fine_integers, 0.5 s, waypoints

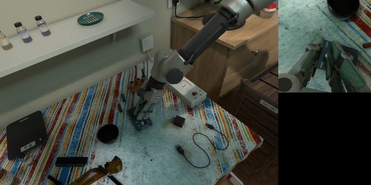R 521 675 79, 5 50 -86, 100 -9 0, 16. Camera 105 858 663, 64 -29 -71, -52 -84 -13
52059,67470,7948,-20214,-18433,-5528,1583

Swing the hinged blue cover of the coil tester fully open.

55164,66173,8772,-20356,-18382,-5439,1584
